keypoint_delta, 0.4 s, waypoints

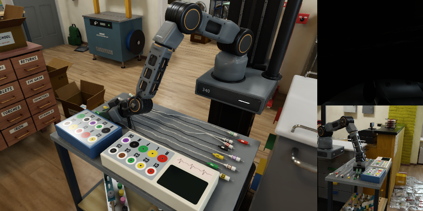R -219 506 738, -82 46 33, -38 0 -93, 12. Base. Camera 1372, 0 53 85, 100 -1 0

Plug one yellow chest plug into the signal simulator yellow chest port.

R482439503528545487530545495 B500500500
